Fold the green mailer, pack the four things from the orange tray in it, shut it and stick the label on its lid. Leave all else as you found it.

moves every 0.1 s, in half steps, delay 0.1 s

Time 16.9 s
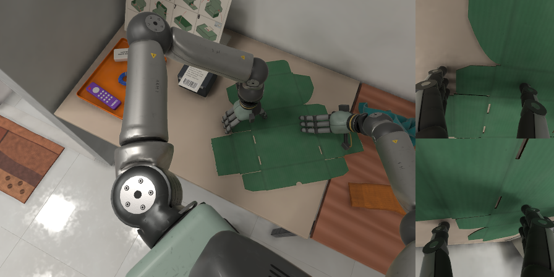C569 R616729356467582547408484463126t500424645i523574647m500574647r477574647e616640252 L545732357507600502597493523126t500576645i523425646m500425646r477425646e476624358

R488510472493506504500 L493508490501504494500r500502501
R475508452492512503500t500502501 L488508482502508496500i500503501
R467506440491514501500 L482508476502510496500
R463504441489514502500t500505502 L478506478501512494500i500502501
R461502445491516504500t500506503 L473506482501514494500
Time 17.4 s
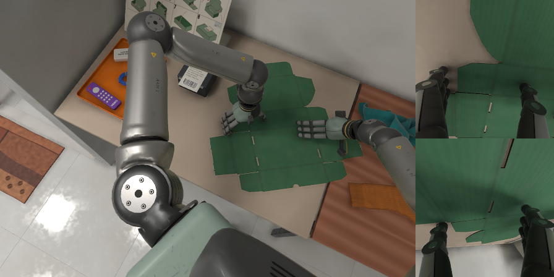C569 R612730349472584547406485470126t500421643i523574647m500574647r477574647e623633247 L543732355506600502598494518126t500576645i523426647m500426647r477426647e475624358

R460502447491516504500t500507503 L469506482502514496500
R458504448489516502500 L464508483502514496500e455522497
R457504450489516502500t500507503 L464506483502514496500e449532496
R455504451489518502500 L463506484502514496500e455522494
R455504451489518502500t500507503 L463506484504516495500i500499500
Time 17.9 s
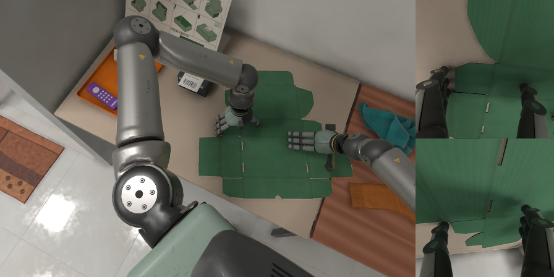C569 R602730336480587544402485485126t500423644i523574647m500574647r477574647e628628240 L536732351506600502600494505126t500576645i523427647m500427647r477426647e467627357

R456504452489516502500 L463506484504516495500
R454504453491516504500 L463508484502516496500
R454504453491516504500 L464508486502514496500
R454506453491516504500e496498505 L464506486502514496500
R453506455491516504500e494494506 L464506483502516496500
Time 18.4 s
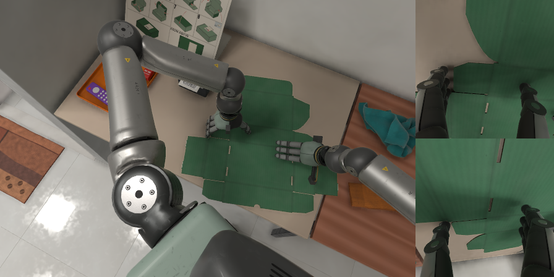C569 R591730324488591540401486501126t500425645i523574647m500574647r477574647e629625239 L527732347507600503599494491126t500576645i523426647m500427647r477426647e458628355

R452504453489516505500 L464506483504516495500m500499500
R452504453490516507500 L464506483503514493500
R450504454492516506500t500505501 L464506483501514494500
R450506454492514506500 L466508482502514496500
R455506458492514506500 L469506482502514496500
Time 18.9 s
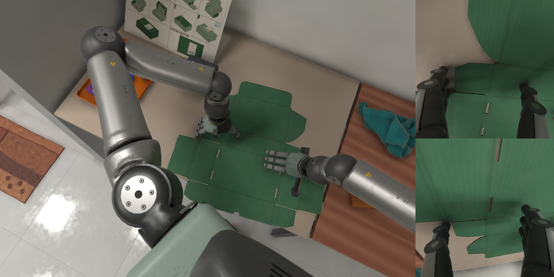C569 R579730313493594534402487516126t500425645i523574647m500574647r477574647e627624242 L519732343507600504597494478126t500576645i523426647m500426647r477426647e448630352

R471504471 L478506488r500501500
R487504487 Lm500501499
R495504496499502506500
hold
R497504495 Lm500499500r500500501
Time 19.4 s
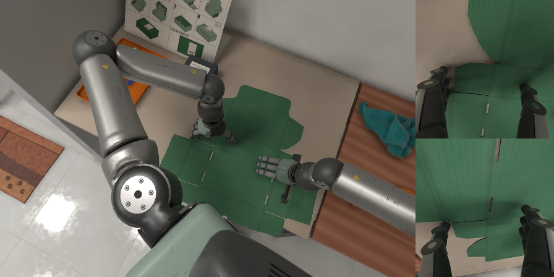C569 R574731308495595531403488523126t500425644i523574647m500574647r477574647e625624244 L515732342507600504596494472126t500576645i523426647m500427646r477426646e445631351

R499504496e506502494 L501506497
R504504495501502504500t500504503 L504506499 B498501502
R509504496 L510506501499502496500 B496501504
R513506498501502504500t500503502 L516506502 B494501505
R518506498501504504500 L521506503501504494500 B492502505
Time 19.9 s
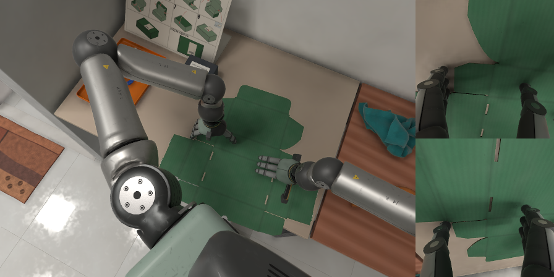C569 R574730308495595531403488523126t500425646i523574647m500574647r477574647e624623244 L515732342507600504596495472126t500576645i523426647m500426646r477425647e445630351

R525504498 L525506502r500502500 B491503506
R529504498500504504500t500503501 L529506505498504494500 B490503508
R532506498500506504500 L535506506498504494500r500503501 B489503510
R535506499t500502500 L538506507500504496500r500503501 B488503510
R537506498500504504500 L542506507500504496500r500504502 B487503510
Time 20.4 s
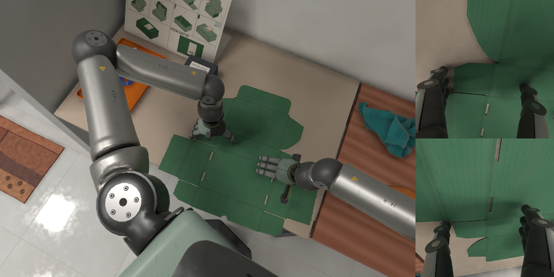C569 R574731308496595531404488523126t500425646i523574647m500574647r477574647e622623241 L515732342507600504596494472126t500576645i523426647m500426646r477425646e445629350

R541506498501506506500 L546506510500504496500 B486504511
R544506499501506506500t500502501e521506476 L549504508499506494500 B485504512
R546506499500506504500 L550504510i500500499m500501501r500505502 B484504513
R546506499500506504500t500502501 L550504511501504495500 B484504513
R546506500500506504500 L551506508500506496500 B485504512
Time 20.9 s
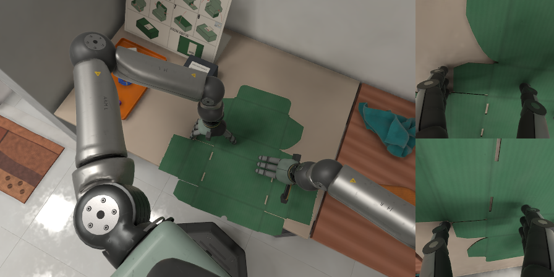C569 R574730308496595531404488523126t500425645i523574647m500574647r477574647e617622238 L515732342507600504596494472126t500576645i523426647m500425646r477424646e445628347

R547506499500506504500t500502501 L552506508500506496500i500499500r500505502 B484504512
R547506500500506504500 L552506508499504494500 B484504513
R546506498500506504500 L552506509499504494500m500502500r500506503 B485504513
R544506498t500501500 L547506508500504496500r500507503 B486504512
R542506499500504504500 L547506508500504496500r500507503 B486504511
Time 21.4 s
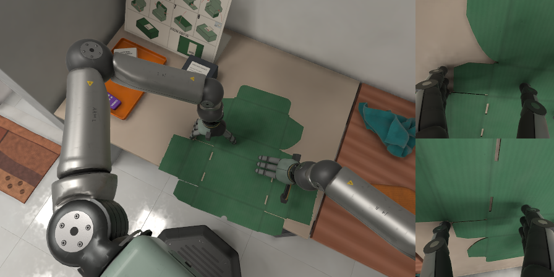C569 R574730308496595531404488523126t500425645i523574647m500574647r477574647e613623234 L515732342507600504596494471126t500576645i523425646m500425647r477424646e444628342

R540506500500506504500e514502482 L544506508499504494500 B487503510
R537506498 L540506505499504494500r500508503e529498501 B488503510
R534506497502504504500 L537506504e527500501 B489503509
R530506499t500501501 L532506503500502496500r500509503 B490503508
R525506497500504504500 L526506504498502496500 B491502506
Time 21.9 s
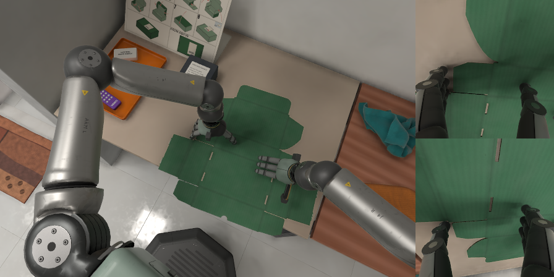C569 R574730308495595531403488523126t500425645i523574647m500574647r477574647e608622231 L515732342507600505596494471126t500576645i523426647m500427646r477424646e445627337

R522506499t500501501 L523506503r500510504 B493502505
R516506497 L517506499499500494500 B495501504
R514506496502502504500 L513506499m500500501 B497501503
Rt500501500 L507508497 B498500502
R505506496 L505508496r500511504
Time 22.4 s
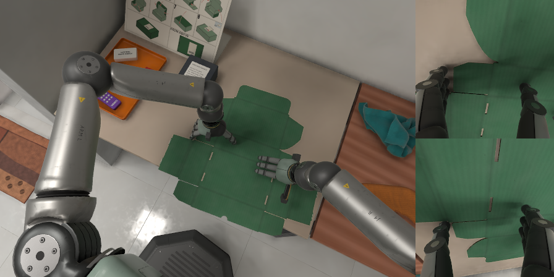C569 R573730308495595531403488523126t500425645i523574647m500574647r477574647e606622230 L515732342507600505596494472126t500576645i523426647m500426647r477424646e444627334

R505506496 L503508497
R507506497 L506508498r500512504 B499501501
R509506496500502504500 L508506499499500494500m500501500 B497501502
R510506498 L511506500499502494500r500513504 B496501502
R512506497 L513506499r500513504 B496501503
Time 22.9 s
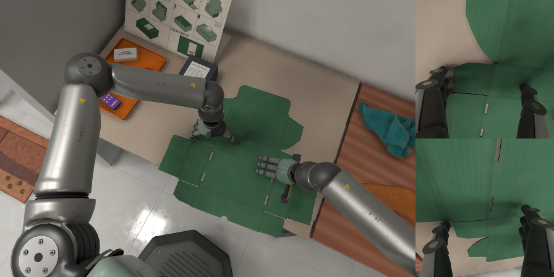C569 R574730308495595531404488523126t500425645i523574647m500574647r477574647e606622229 L515732342507600505596494472126t500576645i523426647m500426647r477424646e444627333

R516506496 L517508499r500513504 B496501504
R518506497500502504500t500500501 L520508500498502494500 B495501504
R519506499500504504500 L522508502r500514504 B494502504
R521508498 L524506501500502494500 B493502505
R523506497502502504500t500501500e509504490 L527506502 B493502506
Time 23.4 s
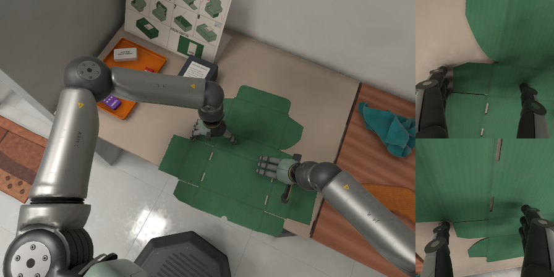C569 R574730308495595530404487523126t500424645i523574647m500574647r477574647e604623228 L515732342507600504596495471126t500576645i523426647m500426647r477424646e445627331

R525506497501504504500e509504490 L529506501500502494500r500514505 B492502507
R527506498e509508490 L531508503r500514505 B492502507
R527506498500504504500e506508493 L531508503500502494500 B491502507
R527506498t500502500 L531508503500504494500r500515505 B491502507
R529506498501504504500 L534508504 B490503508
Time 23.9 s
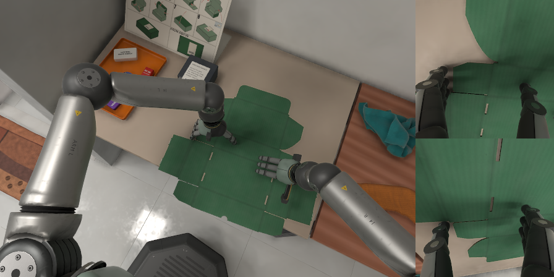C569 R574730308495595531404488523126t500424645i523574647m500574647r477574647e601622227 L515732342507600505596495472126t500576645i523426647m500426647r477425646e445627326

R529508498 L536508504500502494500m500501500 B490503508
R530506500499504504500 L536508504 B490503508
R532506499499504504500 L536508504498502494500 B490503508
R532506499501504504500t500503501 L537508504498504494500r500516506 B490503508
R531506498501504504500 L537508504 B490502508
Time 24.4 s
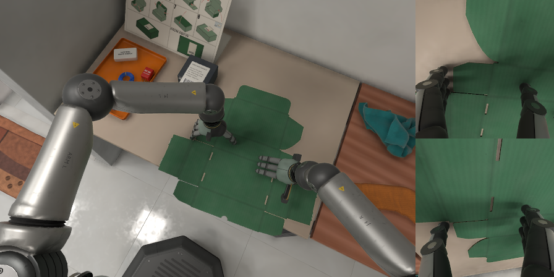C569 R574730308495595530404488523126t500423644i523574647m500574647r477574647e597623225 L515732342506600505596495472126t500576645i523426647m500426647r477425646e446628320

R531506498t500503502 L537508504500502494500 B489502509
R531508498500504506500 L537508505499504492500 B489503509
R531508498 L537508505m500499500r500517505 B489503508
R531508499501504504500 L535510504500502494500 B490503508
R530508497501504504500 L535510504498502494500 B491503508
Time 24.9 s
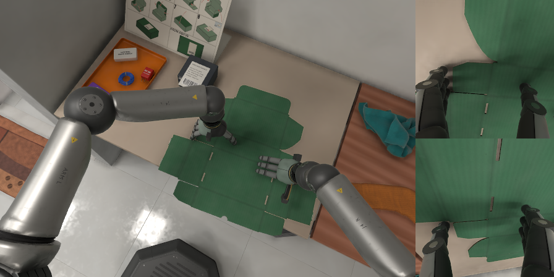C569 R574730308495595531404487523126t500424645i523574647m500574647r477574647e593623223 L515731342507600505596495471126t500576645i523426647m500426646r477425647e448629313

R529508498 L534510502498502494500m500501500 B491503508
R527508500499504504500t500503501 L534510502500502494500m500501500 B491502507
R527508500 L532510503500502492500 B491502507
R525508499502502506500 L532510501498502492500 B492502507
R522508498502502506500 L527510501498502494500r500517505 B492502506
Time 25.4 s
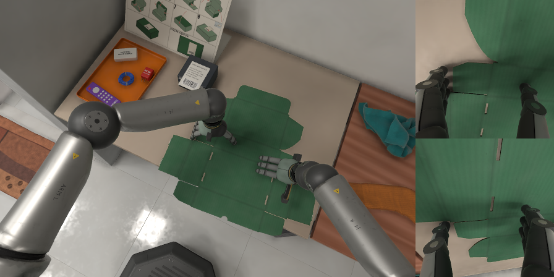C569 R574730308495595530404488524126t500424645i523574647m500574647r477574647e589624222 L515731342506600505596495471126t500576645i523426647m500426646r477425647e450631305

R520508499e503508497 L527512501 B493502505
R520508499501502504500e503506497 L525510502500502492500 B493502505
R518508497e503508497 L523510500 B494502505
R516508498501502504500 L518510499 B495501504
R512508499 L518512499499500494500r500517504 B496501504
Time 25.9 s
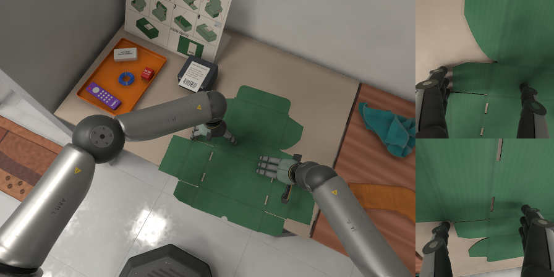C569 R574730308495595531403488523126t500424645i523574647m500574647r477574647e586624221 L515731342507600505596495471126t500576645i523426647m500426646r477426647e453632299

R512508497500502506500 L516512498 B496501503
R510508498 L514512497 B497501502
R505508497 L510510498498500492500r500517505 B498500502
R503510497 L509510496
hold
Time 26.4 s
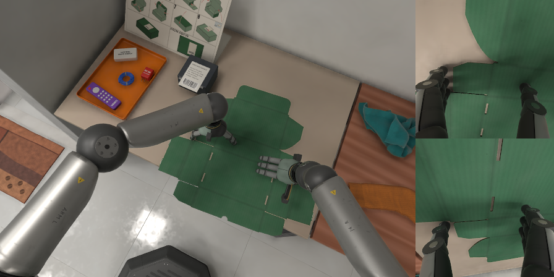C569 R574730308495595530404488523126t500424645i523574647m500574647r477574647e585624221 L515731342506600505596495472126t500576645i523426647m500426646r477426646e455634295

hold
Lr500517506
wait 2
Rt500502502
hold
Rt500502501
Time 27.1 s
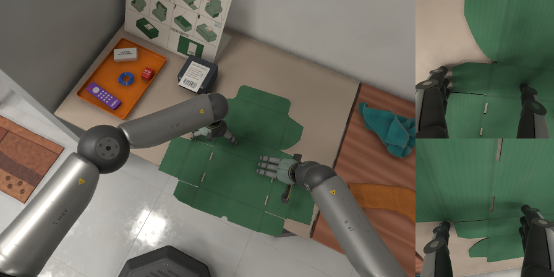C569 R574730308495595530404488523126t500425646i523574647m500574647r477574647e585624221 L515731342506600505596495472126t500576645i523426647m500426646r477426646e455634294

hold
Lr500518505
R500500498500500500500t500502500 L498500499500500500500
R490504494497502503500 L492504492500502498500
R481506488494504508500t500501500 L484510483498502490500
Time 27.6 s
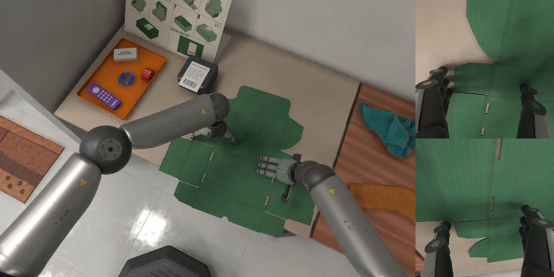C569 R574730308497595530403489524126t500426646i523574647m500574647r477574647e584624221 L515731342504600505596497471126t500576645i523426647m500426646r477432649e456634294

R468506477490504509500 L474512478498504490500r500510503
R458506471487506507500 L467514475496504493500r500507502
R458506471487506505500 L467516475494504493500r500503502
R458506473485506506500 L466516477494504493500r500500501
R458506473485508508500t500505502 L464516480495504495500r500498500
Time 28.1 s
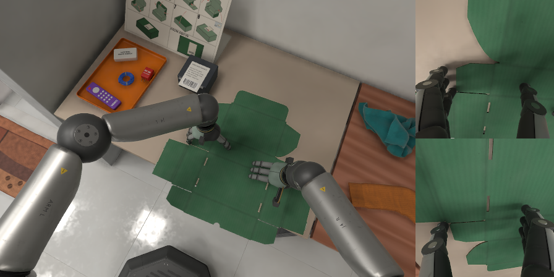C569 R567731302495598520405489529126t500422644i523574647m500574647r477574647e583623223 L509730337506600503594495466126t500576645i523426647m500426646r477436650e446630299

R458504473485508508500 L464516480497504495500r500497499
R471504480t500506503 L474516486r500495499
R486504491497502503500t500506503 L486514491496500493500r500494498
R495504497t500507503 L493514496r500494498
Lr500495498
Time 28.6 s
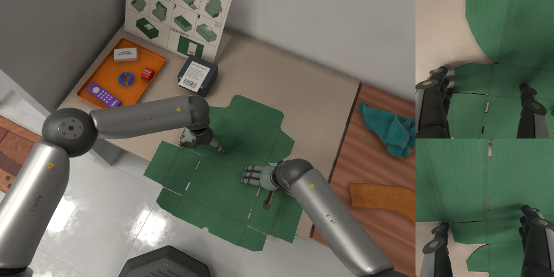C569 R560731298494599512407491534126t500423644i523574647m500574647r477574647e580623226 L504731334506600501593494464126t500576645i523426647m500426646r477430648e439629302

R498502499 L493510498t500499500i500502500m500502500r500497498
R499484496 L489484490500488492500t500498501m500502501r500499500
R502466489499500502500t500506502e504474491 L487454481503474487500t500492503i500505502m500505502r500503501
R512472466494500499500t500502501 L486448460504466485500t500482505i500509503m500509503r500509503
R524494437488500495500t500497499 L484464436503464487500t500478505i500511503m500512503r500512503
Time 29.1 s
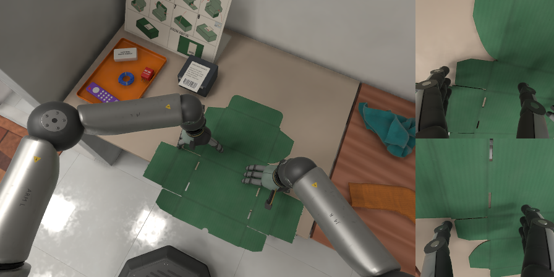C569 R561727296494599510407491534126t500429646i523574647m500574647r477574647e581620225 L503726332511599503597490476124t500571647i523429648m500429648r477429648e432627303

R530512427486500493500e522512478 L486482423502466489500t500504497i500499498m500499498r500499498
R530520435488500493500t500497499e519522483 L487490419502466489500t500508495i500498497m500498497r500498497
R518532456491500496500t500498499 L484494417502464491500t500508495i500498497m500498497r500498497
R506538482 L485492419502464491500t500501498i500502499m500502499r500502499
R501526494500500498500 L484492417503464489500t500496499i500504500m500505500r500504500
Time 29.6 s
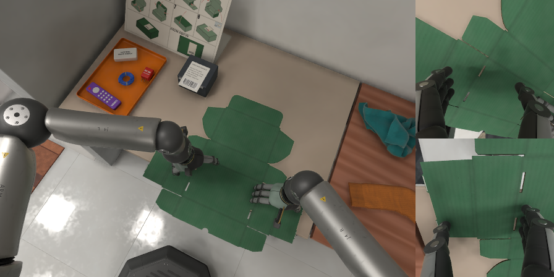C569 R567732281499600500406499535126t500425645i523574647m500574647r477574647e586621219 L499722311519597511598480508115t500567645i523434647m500435647r477434647e417627306

L484492417503464489500t500495500i500505500m500505500r500505500
L487494421502464491500i500505500m500505500r500505500
L489494420502464491500i500505500m500505500r500505500e524494498
L489494420502464491500t500498500i500505500m500505500r500505500e548472495
L486492419502464491500t500497499i500505500m500505500r500505500e566458490
